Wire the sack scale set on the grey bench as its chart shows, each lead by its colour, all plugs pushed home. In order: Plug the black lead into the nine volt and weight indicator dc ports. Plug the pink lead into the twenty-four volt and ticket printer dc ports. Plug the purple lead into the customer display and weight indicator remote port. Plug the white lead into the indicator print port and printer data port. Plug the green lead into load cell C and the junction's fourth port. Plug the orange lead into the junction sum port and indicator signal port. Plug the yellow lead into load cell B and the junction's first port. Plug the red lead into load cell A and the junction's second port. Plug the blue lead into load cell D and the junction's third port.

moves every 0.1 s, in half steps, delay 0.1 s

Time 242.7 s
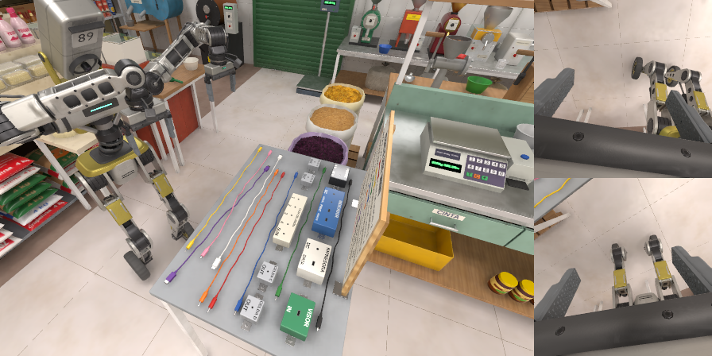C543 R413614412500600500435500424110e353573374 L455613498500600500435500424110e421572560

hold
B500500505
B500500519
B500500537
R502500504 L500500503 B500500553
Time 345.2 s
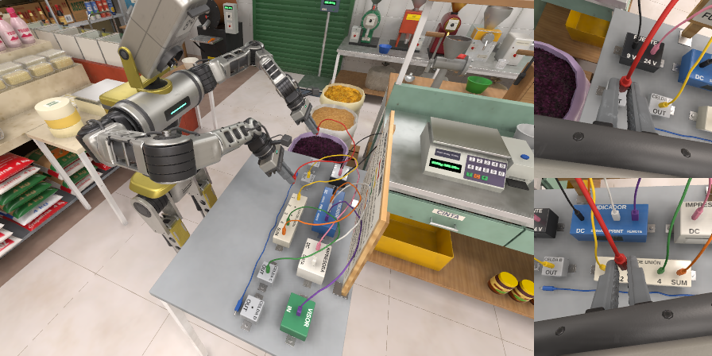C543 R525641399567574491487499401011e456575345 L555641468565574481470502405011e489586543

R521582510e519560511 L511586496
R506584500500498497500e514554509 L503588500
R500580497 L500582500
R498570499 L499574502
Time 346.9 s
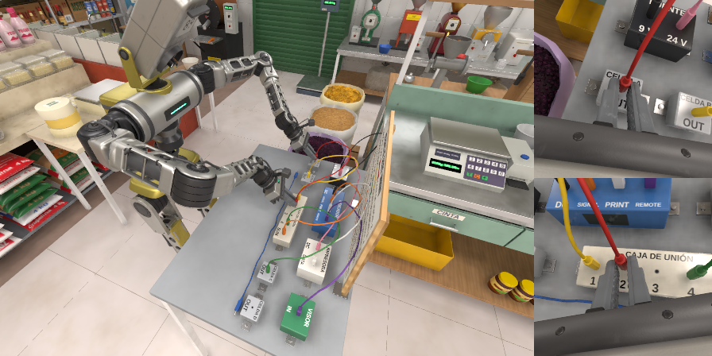C543 R527669400569572493489500401011e460595348 L556671468567572479470500405011e495594537

R498514499e502504504 L502514501
Re502504504 L502512501
hold
hold
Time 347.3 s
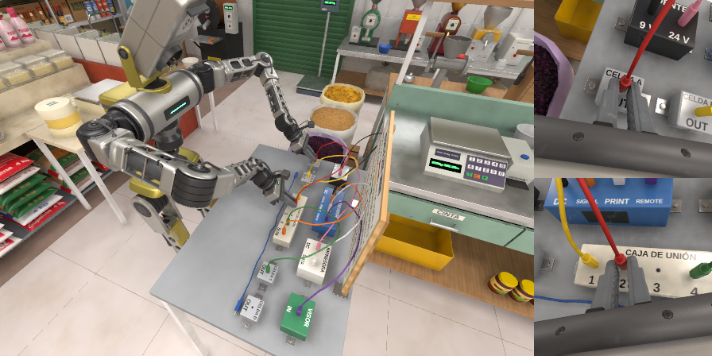C543 R527671400570571493490500401011e460595349 L556672468567571479470500405011e496595536

hold
R498512499 L502512501
R498520499 L499518502
R498526499 L499524502
R498528499 L499530502
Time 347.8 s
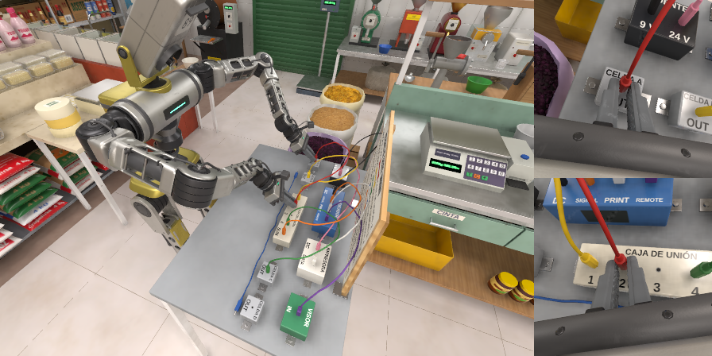C543 R527672400571570493490500401011e460597349 L556673468568570479470501405011e496595535

R498528499
L499522502
hold
hold
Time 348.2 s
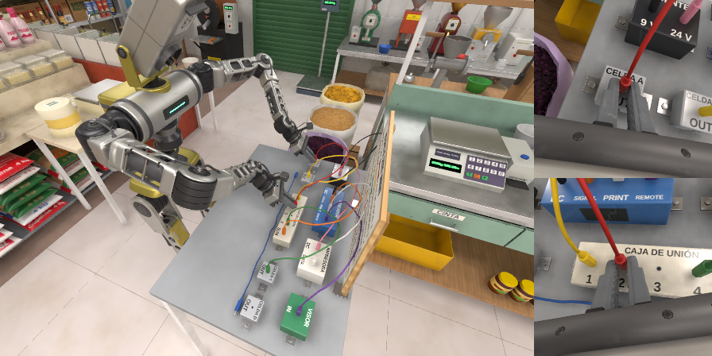C543 R527673400571570492489500401011e460598349 L556674468569570479470500405011e496596535

R498514499 L499512502
R498506499499500507515 L499506502500500506516
L499504502
hold
R500500500502500501500
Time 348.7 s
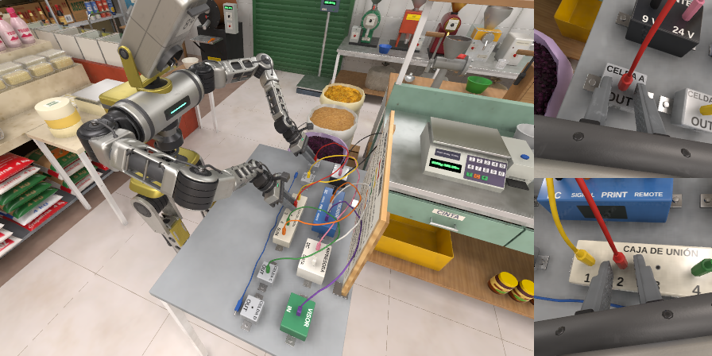C543 R527673400570571492489499401026e460598349 L556675468567571479470500405027e496596536

R499498502 L500498500
R492488501 L493488502
R483474501e498480493 L482476506
R467458498497498500500e494464485 L468458507503502500500
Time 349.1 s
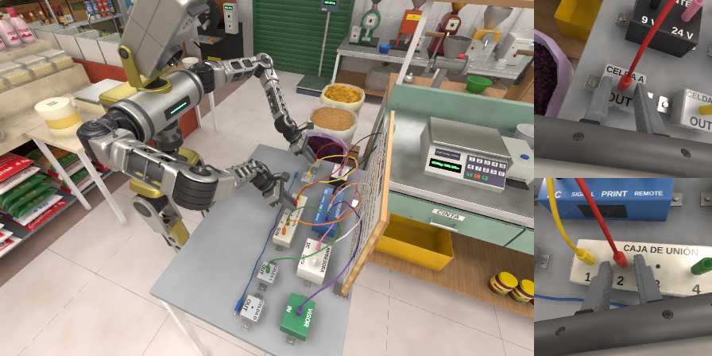C543 R526672400569572493489500401026e460597348 L555674468567571479470500405027e495596536

R452448491494496500500 L457448508507506501500
R448452472488490511500 L456452502517514504500
R448466450481484523497e472432465 L463466495528522510500
R451486427473476532500e468426470 L473484485540532518500
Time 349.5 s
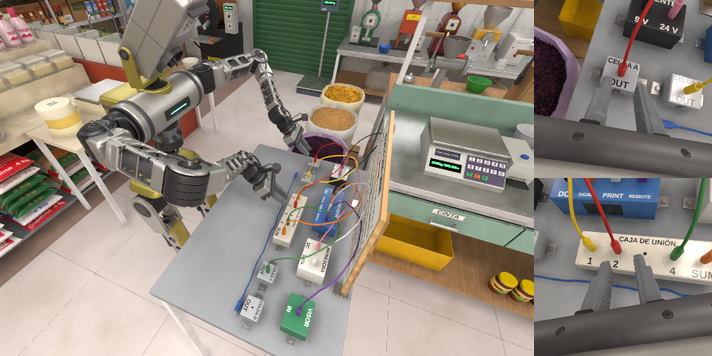C543 R516662397566575492495493400025e455584341 L546663469564575481463508407027e490592542

R453500410466470540500 L481498479547538524500
R453506400464468546500e462450471 L484504476553542527500
R455506399464468546500e462476465 L484504476555544528500
R455508399464468546500e466496466 L484504479555542528500
